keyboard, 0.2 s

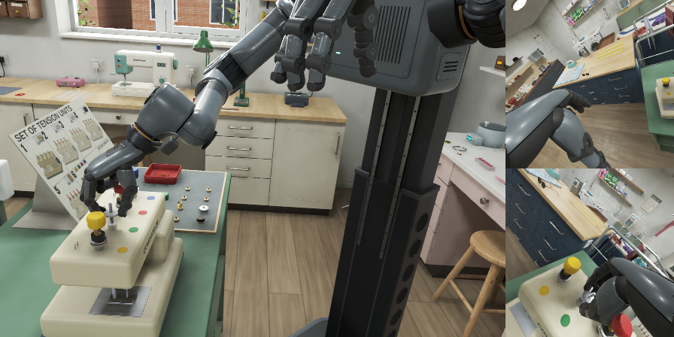R -242 372 626, -3 100 -1, -96 -3 -28, 20, tips 17 28 124, 25 65 124, 6 63 125, -13 42 57. L 83 56 393, 0 100 0, 78 0 62, 96, tips 17 13 122, 29 -106 123, 6 -107 125, -18 -107 121. Camera 597, 2 40 92, 100 -6 0

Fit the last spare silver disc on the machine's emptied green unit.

R> f13 x15 thumb 0 -1 0 middle 0 1 0 ring 0 1 -1
